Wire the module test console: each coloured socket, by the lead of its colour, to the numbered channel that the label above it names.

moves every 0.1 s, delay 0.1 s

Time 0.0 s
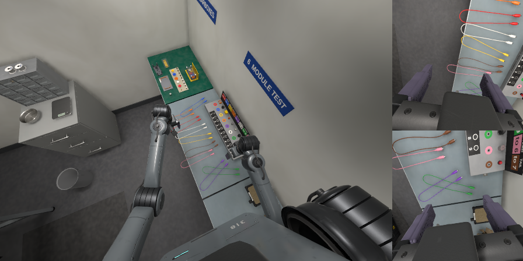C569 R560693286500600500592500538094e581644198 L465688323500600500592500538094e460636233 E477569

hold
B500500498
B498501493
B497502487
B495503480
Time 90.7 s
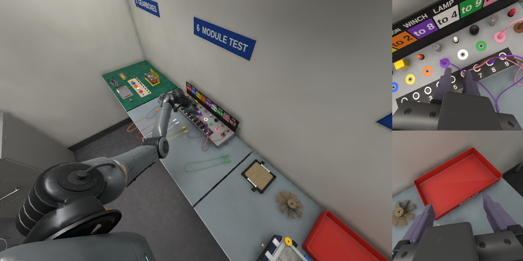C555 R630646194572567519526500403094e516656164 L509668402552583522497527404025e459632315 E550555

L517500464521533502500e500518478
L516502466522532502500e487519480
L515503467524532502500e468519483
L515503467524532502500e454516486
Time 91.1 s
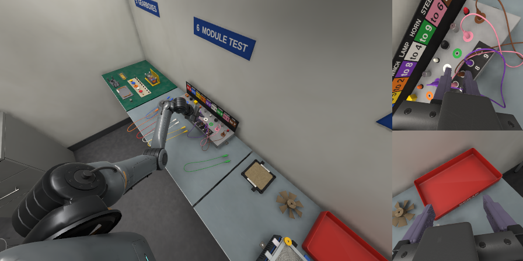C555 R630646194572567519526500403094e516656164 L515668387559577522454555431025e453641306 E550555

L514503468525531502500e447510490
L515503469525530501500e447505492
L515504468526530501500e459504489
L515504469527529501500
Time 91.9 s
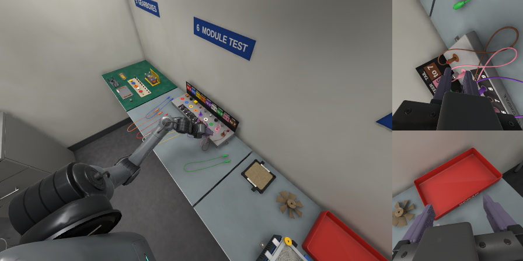C555 R630646194572567519526500403094e516656164 L527671360574564522434563541025e423646295 E550555

L516503467530524502500e484504482
L517504466531524502500e485502484
L517507465531523502500e485501485
L516511464530521502500e486501484
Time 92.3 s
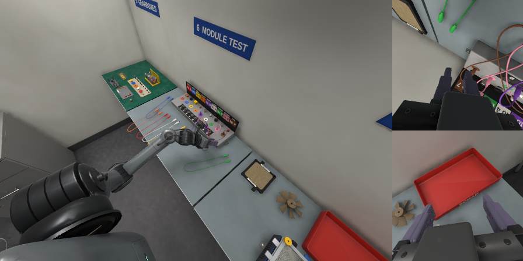C555 R630646194572567519526500403094e516656164 L535674343581555522459526588025e416647288 E550555

L511522469527518501500e488501484
L505531477522514501500e490501487
L500528487513508501500e494502491
L498519495505503500500e498501494
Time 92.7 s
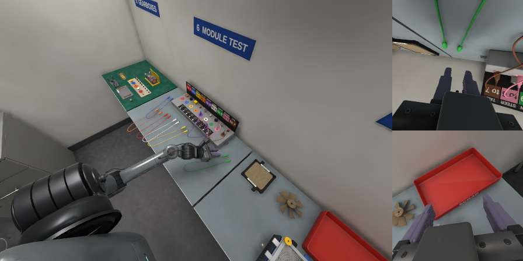C555 R630646194572567519526500403094e516656164 L537684334584550522475501597025e412647283 E550555

L499510500e500500497
Le500500499
hold
hold
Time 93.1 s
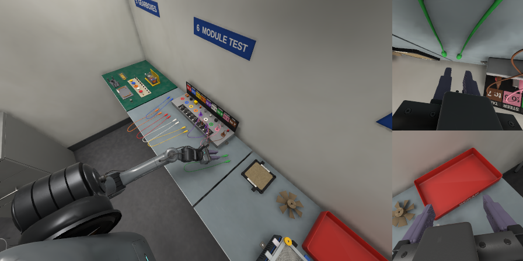C555 R630646194572567519526500403094e516656164 L537687334584550522475500597025e412648282 E550555

L504502501
L511505503
L521509506
L526513508500500501500e522501518
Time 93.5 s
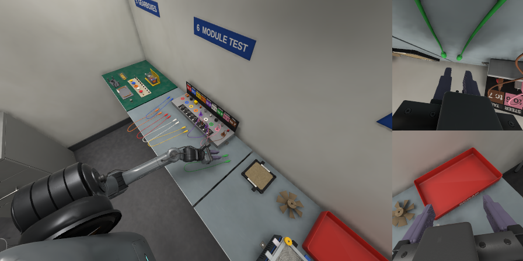C555 R630646194572567519526500403094e516655164 L544690336584550521475500597025e417649284 E550555

L524514507e520499518
L518512506e516499514
L512511503e510499511
L507509502e506498509
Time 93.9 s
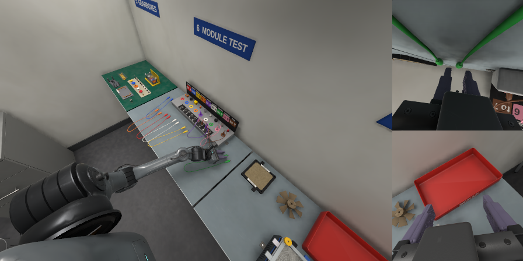C555 R630646194572567519526500403094e516655164 L551695338584551521475500597025e424648290 E550555

L504506502
L502504501
L501503500
hold
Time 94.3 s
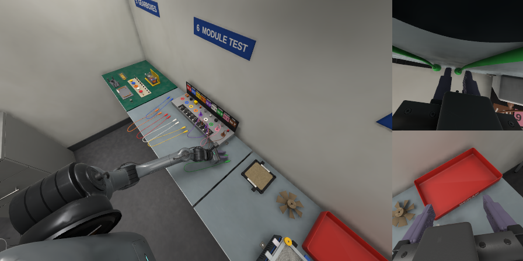C555 R630646194572567519526500403094e516656164 L552697338584550521475500597025e426648291 E550555

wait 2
L499500500500500500475
hold
L500500500
hold
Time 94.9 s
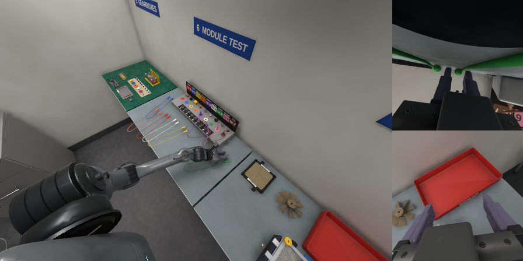C555 R630646194572567519526500403094e516656164 L552697338584550521475500597016e426648291 E550555

hold
hold
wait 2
L500492500
L500482500
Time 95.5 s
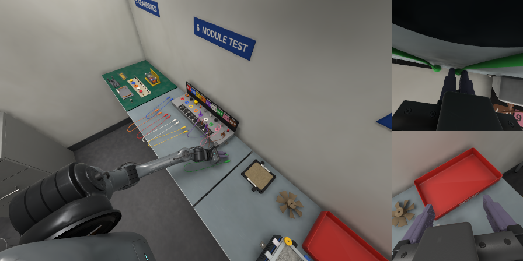C555 R630646194572567519526500403094e516656164 L552695338584550521475500597011e425648292 E550555

L500468501
L499456502498499500500
L496455505487492499500e497498503
L492461508475484498500e505502498
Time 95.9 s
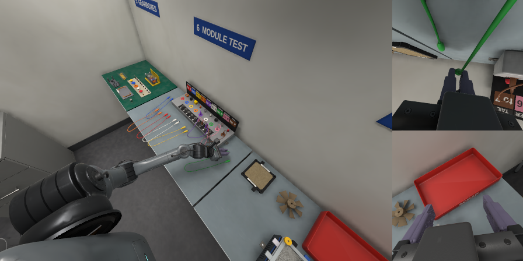C555 R630646194572567519526500403094e516656164 L551681339583551522473503596011e423646294 E550555

L489472512469480498500e509504497
L487480516468478498500
L486487517468476498500
L486492517468475497500
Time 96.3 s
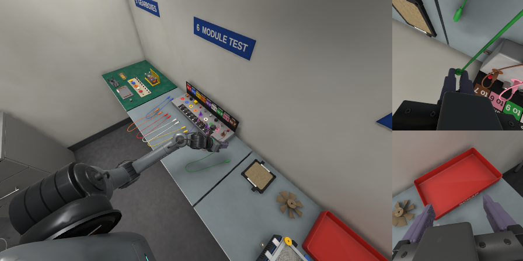C555 R630646194572567519526500403094e516656164 L545669345577560522444549567011e428648293 E550555

L486495517468474497500
L487495517469473498500e523502500
L488495517470473498500e525501501
L489495516470472498500e525500504
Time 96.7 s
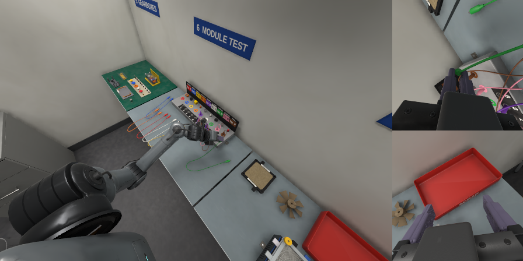C555 R630646194572567519526500403094e516655164 L540667352572566522430569519011e437649293 E550555

L488496516471471498500
L488496516472471498500e511492517
L488496516473470498500e495485530
L487495518474469498500e486480536
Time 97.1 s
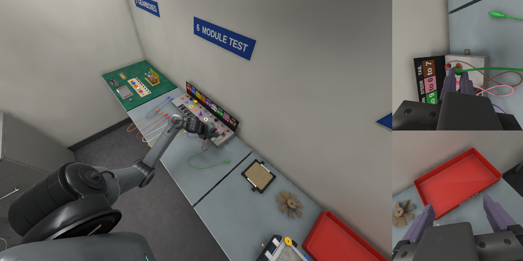C555 R630646194572567519526500403094e516656164 L534665360563574521441564452011e441645300 E550555

L487495518474469498500e485477536
L487495518475468498500e486474535
L486497519475467498500e485473533
L485498520476467498500e485472531
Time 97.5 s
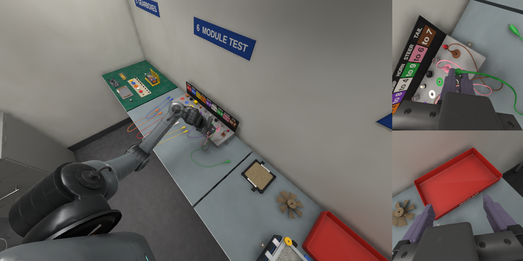C555 R630646194572567519526500403094e515656164 L528663368555581521476539411011e434635315 E550555

L484502521478466498500e486472528
L485508520479466498500e487473523
L488520515481467498500e491481515
L492529511484471499500e499495504
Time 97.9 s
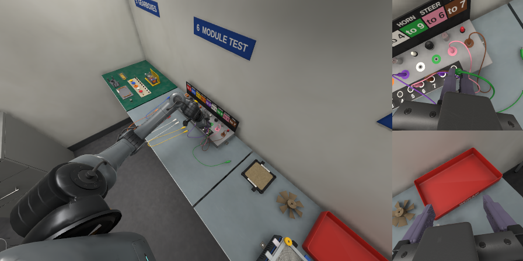C555 R630646194572567519526500403094e516656164 L522667377547586520526509404011e429624325 E550555

L497530505490483499500
L501525501
L503520501500499500500
L505516503
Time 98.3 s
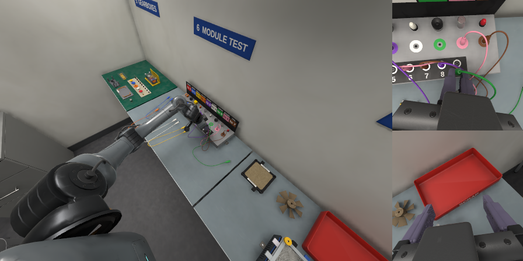C555 R630646194572567519526500403094e516656164 L522677378544588519540500408011e430626323 E550555

L508511504
L510507503
L508504503
L505502503
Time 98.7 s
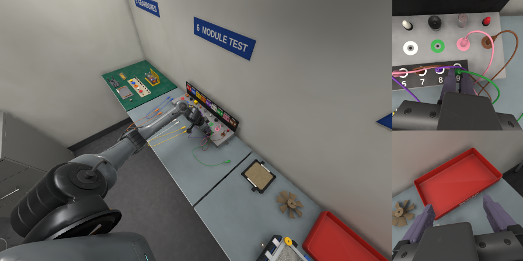C555 R630646194572567519526500403094e516656164 L525682379544588519540500408011e434627323 E550555

hold
hold
hold
L500501499
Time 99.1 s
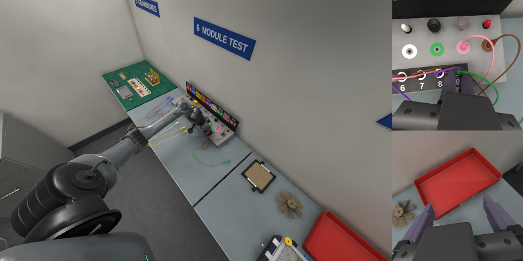C555 R630646194572567519526500403094e516656164 L526682380544588520540500408011e435627323 E550555

L500504499
L500506499
L500506500
L500505500
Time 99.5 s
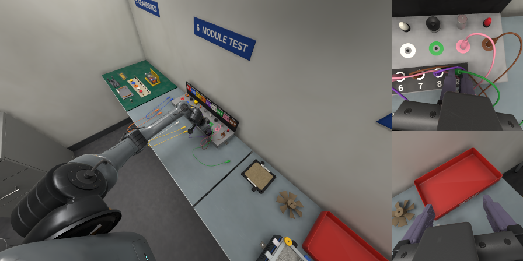C555 R630646194572567519526500403094e516656164 L526684380544588519540500408011e434627323 E550555

L499505499
L499506499
L499507498
L498508498
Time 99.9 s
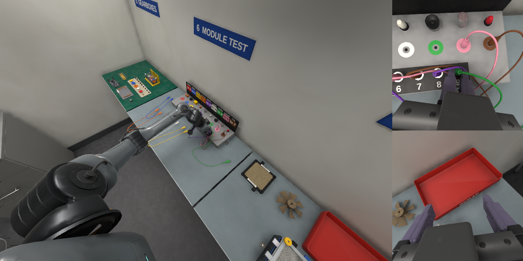C555 R630646194572567519526500403094e516656164 L526686380545587520540500408011e434628322 E550555

L498510497
L497511497
L497512496
L496513495
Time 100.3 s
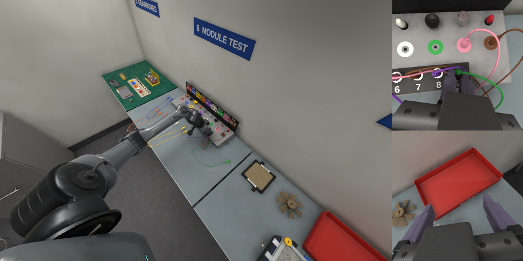C555 R630646194572567519526500403094e515656164 L526687380546587520540500408011e433629321 E550555

L496514495
L495516494
L499501498499500501500
L499501497499500502500
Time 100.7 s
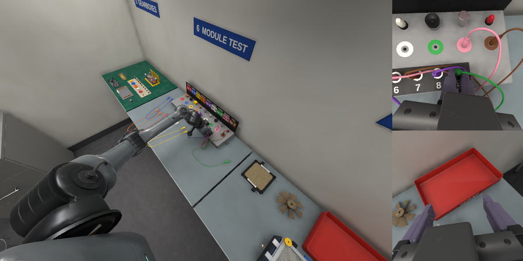C555 R630646194572567519526500403094e515656164 L526687380546586521540500409011e432629321 E550555

hold
hold
hold
hold
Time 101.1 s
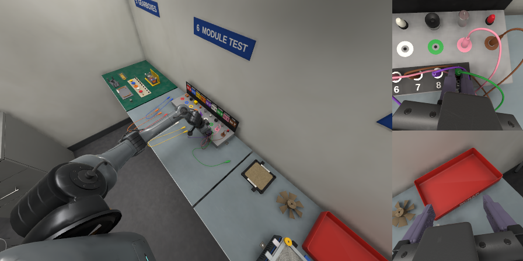C555 R630646194572567519526500403094e516656164 L526687380546586521541501409011e433629321 E550555

L499500499498501502500
L500499500
hold
hold
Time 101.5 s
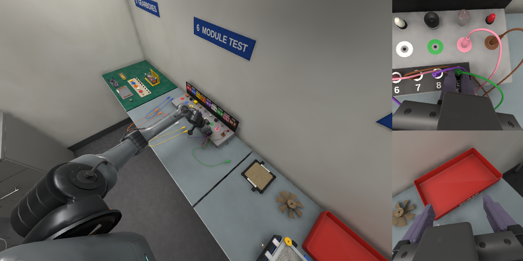C555 R630646194572567519526500403094e516656164 L526687380544588519540500408011e435628322 E550555

L500499500500500500514
hold
hold
hold
hold
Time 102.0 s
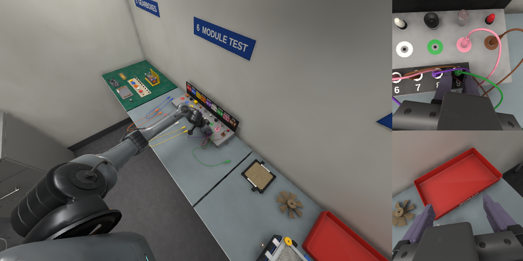C555 R630646194572567519526500403094e516656164 L526687380544588519540500408025e435628322 E550555

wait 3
L499497499
L497493498
L493487497
L490480495501502500500
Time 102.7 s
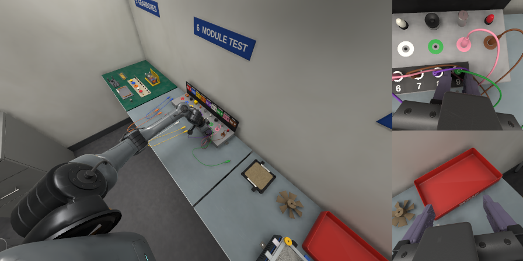C555 R630646194572567519526500403094e516656164 L525684379544588519540500408025e433627323 E550555

L487472489506510500500
L488467483512520501500
L494474477516528502500
L503483474519533502500
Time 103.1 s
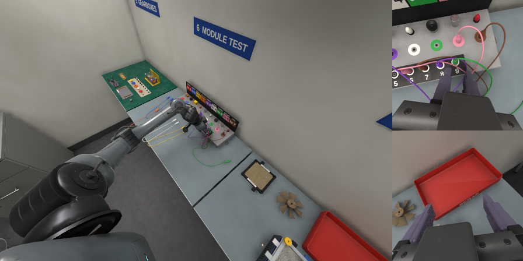C555 R629646194572567519526500403094e516656164 L520672374548585521520513403025e422624323 E550555

L509491472521534502500
L511496473523534502500
L511500475524533502500
L511501476524532502500
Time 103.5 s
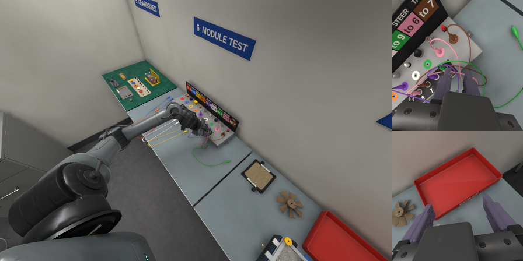C555 R630646194572567519526500403094e516656164 L524669361557579522465548419025e413621323 E550555

L510501477525532502500
L510502478526532502500
L510503478527531503500
L510503479528530503500
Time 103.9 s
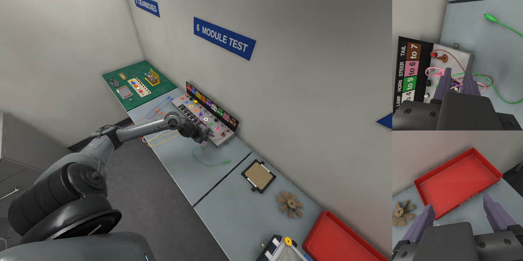C555 R630646194572567519526500403094e516656164 L529669350565573523435569467025e408619322 E550555

L510504479529529503500
L510504479530528503500
L510503478531528503500
L511504479531527503500
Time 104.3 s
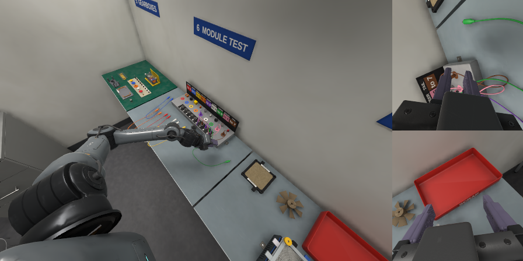C555 R630646194572567519526500403094e516656164 L533671341572565524431566529025e406618322 E550555

L511504478531526503500
L512505477532525503500
L511509476533524503500
L510514476533523504500
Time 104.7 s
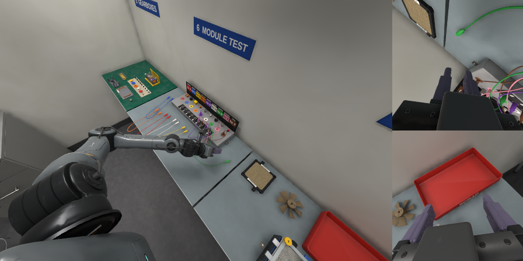C555 R630646194572567519526500403094e516656164 L537673332578558525446542573025e407620320 E550555

L507522480531521504500
L503528485527518503500
L499526491517510501500
L498519495506504500500
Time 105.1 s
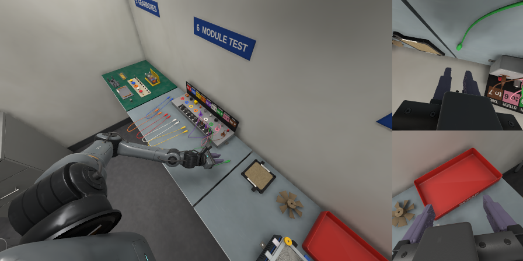C555 R630646194572567519526500403094e516656164 L540683324583551525470503595025e409626316 E550555

L499511498501501500500
hold
hold
hold
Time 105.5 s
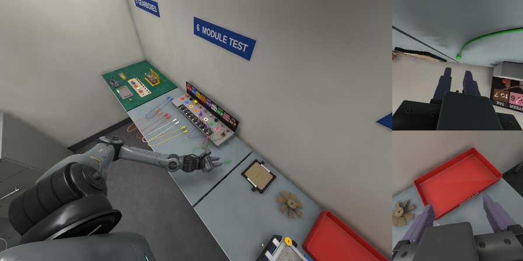C555 R630646194572567519526500403094e516656164 L539687324583550525471500596025e409627315 E550555

L504502502
L511505504
L521509506
L527512508501501500500
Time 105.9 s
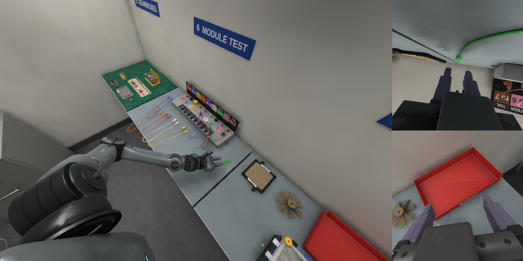C555 R630646194572567519526500403094e516656164 L546690326583550525471500596025e414630314 E550555

L525513508
L519511507
L512510504
L507509502
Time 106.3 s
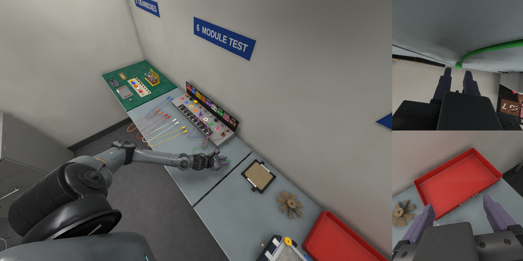C555 R630646194572567519526500403094e516656164 L553695328583550524472500596025e423634313 E550555

L504506501
L502504501
hold
hold
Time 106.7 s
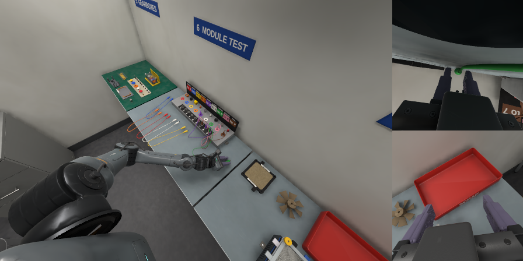C555 R630646194572567519526500403094e516656164 L554697328583550525472500596025e424635312 E550555

L500500500
hold
L500500500500500500475
hold
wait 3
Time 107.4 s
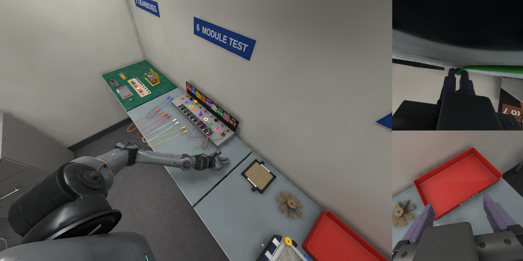C555 R630646194572567519526500403094e516656164 L554697328583550525472500596011e424635312 E550555

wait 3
L500492500
L500482500
L500466501
L500453503498499500500
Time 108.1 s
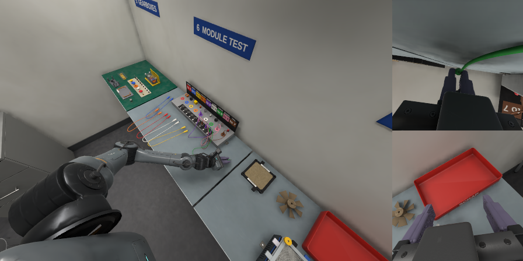C555 R630646194572567519526500403094e516656164 L554689328583550525472500596011e422633315 E550555

L497450511487493499500e489485512
L492457519476485498500e490486510
L488471527470480497500
L487484533468478497500
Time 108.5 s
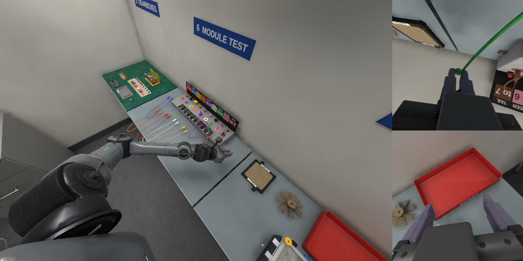C555 R630646194572567519526500403094e516656164 L552671334580554524458523588011e418626320 E550555

L487492533467477497500
L487494532467475497500
L488495530468474497500
L489495530469473497500
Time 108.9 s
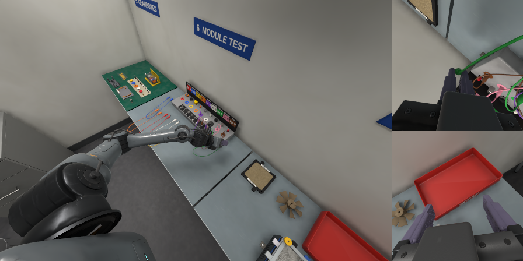C555 R630646194572567519526500403094e516656164 L545667350573564523433563540011e419625321 E550555

L489495529470473497500
L489495528470472497500
L490495528471471497500
L490496529472470498500
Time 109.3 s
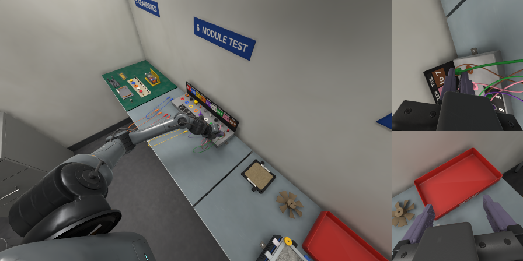C555 R630646194572567519526500403094e516656164 L541665363567571522432570479011e424626322 E550555

L490496529473469498500
L490495530473469497500
L489495530474469497500
L488496531475468498500e525496506
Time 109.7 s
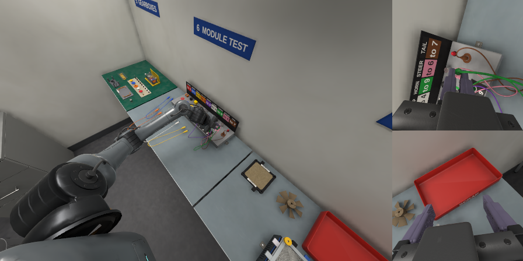C555 R630646194572567519526500403094e516656164 L537664374560577521453556432011e433626324 E550555

L488497532476467499500
L488500533477466499500
L489509533478466499500
L491520529480467498500
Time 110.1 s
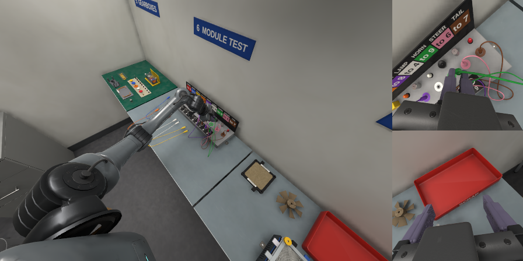C555 R630646194572567519526500403094e515656164 L531663389551583520497525403011e444622327 E550555

L495532519483469499500
L499539509486474499500
L501533504492484499500
L501522502497494500500
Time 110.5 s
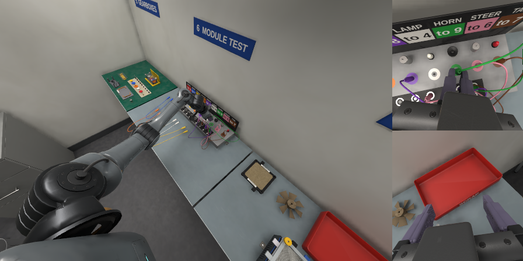C555 R630646194572567519526500403094e515656164 L530677396544588519538500407011e450623326 E550555

L500513501
L500507501
L500503500
hold
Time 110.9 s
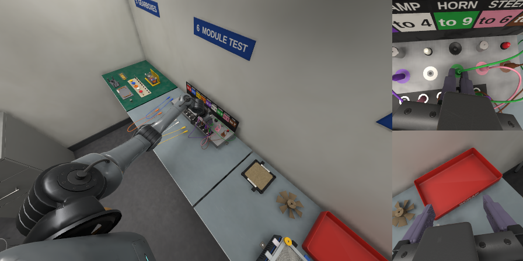C555 R630646194572567519526500403094e515656164 L530682396544588519540500408011e451623326 E550555

hold
hold
L500501500
L500504499
L501506499
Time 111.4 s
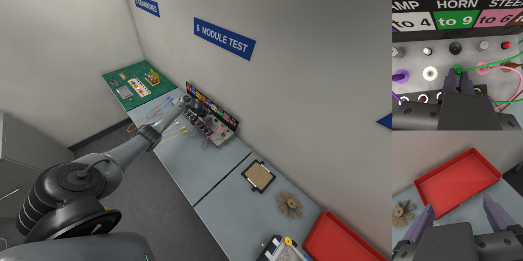C555 R630646194572567519526500403094e515656164 L530683396544588519540500408011e451623326 E550555

L500506500
L500505500
L499505500
L499506499
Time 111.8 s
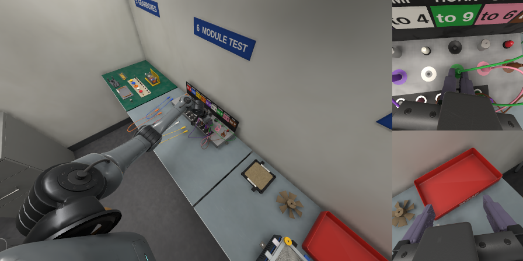C555 R630646194572567519526500403094e515656164 L530685396544588519540500408011e451624325 E550555

L498507498
L498509498
L497510497500500501500
L497512496
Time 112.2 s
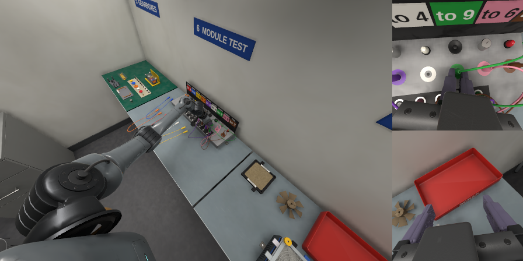C555 R630646194572567519526500403094e515656164 L530686396545587519540500408011e450625325 E550555

L496514496
L496515495
L495516495
L495516494
